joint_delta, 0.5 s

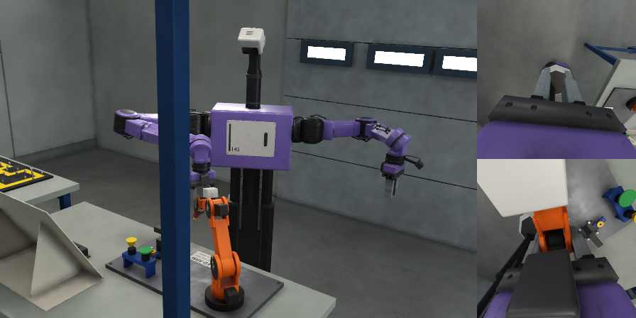R joints 104 58 73 134 -66 -91 76, 388 -153 258, 11 6 -99, 45 -89 -1, 53. L joints 96 128 90 123 -50 -118 -90, 248 550 290, 0 -1 -100, 82 -57 0, 26. Torso joints 823. Base. Camera 1897 98 925, -95 -8 -31, -9 100 3

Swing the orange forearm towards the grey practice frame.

R466593533444513502213490 L500499499499499500500500 B500500500
